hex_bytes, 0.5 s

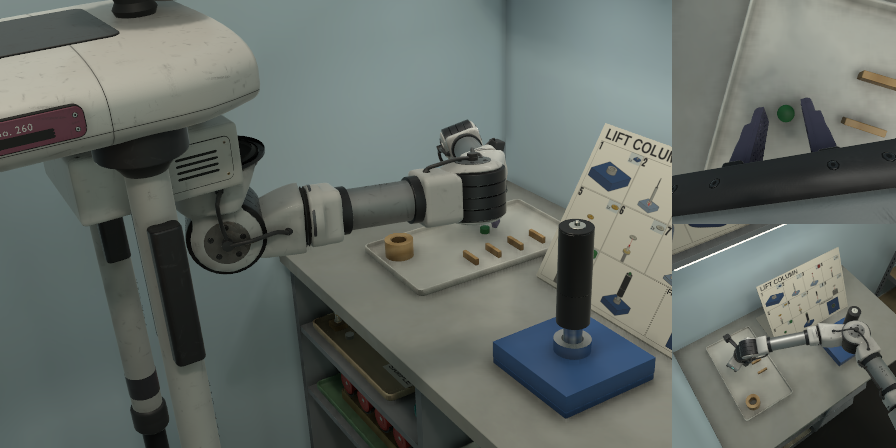R 236 784 1605, 24 90 36, 83 0 -56, 37. Base. Camera 819, -4 43 90, 100 8 0

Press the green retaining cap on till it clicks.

79B807869800800800AA5800800800
